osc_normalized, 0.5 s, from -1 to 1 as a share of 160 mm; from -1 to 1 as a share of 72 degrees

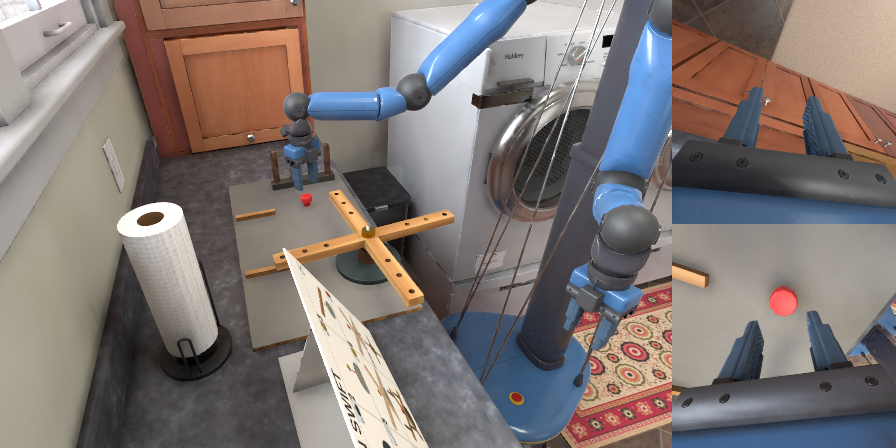R 660 -273 96, -2 2 -100, -86 -50 1, 48. L 301 421 70, 4 4 -100, -22 98 3, 45. Base. Camera 860 797 683, -21 -80 -56, -96 28 -4

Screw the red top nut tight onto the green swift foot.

[0.012, -0.042, -0.117, -0.004, -0.004, 0.046, -0.02, 0.000, 0.000, 0.000, 0.000, 0.000, 0.000, 0.05, 0.000, 0.000, 0.000]
